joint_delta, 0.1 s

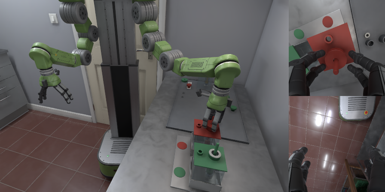R joints 13 -40 72 86 105 165 1, 373 -265 972, 0 0 -100, 0 100 0, 126, tips 18 -74 147, 18 74 147, -18 74 147, -18 -74 147. L joints 33 34 24 51 127 139 59, 546 504 974, 0 0 -100, -83 56 0, 51, tips 18 33 147, 18 -34 146, -18 -34 147, -18 34 147. Torso joints 776. Base. Camera 1124 243 1454, -85 -4 -52, -4 100 -1

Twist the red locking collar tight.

L501518455538485522789501t500501500i500500500m500500500r500500500
